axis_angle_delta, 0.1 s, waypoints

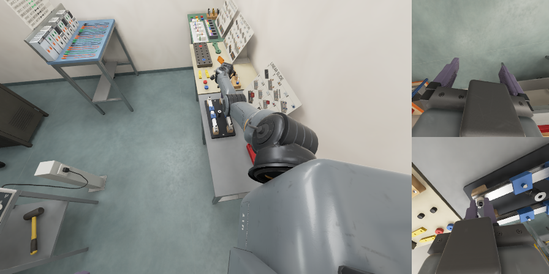R 220 -851 943, 0 -1 -100, -10 99 -1, 18. L 579 275 968, 0 0 -100, 0 -100 0, 94. Base. Head -77 60. Camera 175 -65 1673, 11 -49 -87, -98 -22 0

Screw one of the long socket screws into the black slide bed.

right position: -0.1 0.0 0.0; rotation: 0.01 0.00 1.00 4.4
left position: 0.0 0.0 0.0
base: 0.0 0.0 0.0
head: 0.1 0.0
